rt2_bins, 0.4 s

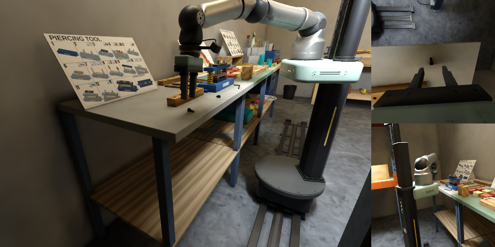R 573 530 879, 4 11 -99, 31 94 12, 46. Base. Camera 467 1121 1020, 18 -91 -38, -98 -19 -3

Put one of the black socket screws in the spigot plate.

0 129 128 119 128 128 130 204 128 128 128
